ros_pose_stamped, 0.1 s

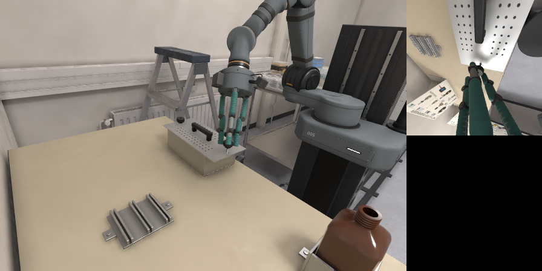R 450 -132 120, 38 33 -87, -65 -57 -50, 36. Base. Camera 876 233 409, -60 -66 -45, -76 64 7
pose: {position: {x: 0.4495, y: -0.1319, z: 0.1202}, orientation: {x: -0.879, y: 0.400, z: -0.107, w: 0.235}}
gripper: {position: 0.0357}
base: {forward: 0.0000, left: 0.0000, turn_left: 0.000}

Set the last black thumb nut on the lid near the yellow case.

pose: {position: {x: 0.4495, y: -0.1319, z: 0.1152}, orientation: {x: -0.879, y: 0.404, z: -0.110, w: 0.231}}
gripper: {position: 0.0320}
base: {forward: 0.0001, left: 0.0000, turn_left: 0.000}
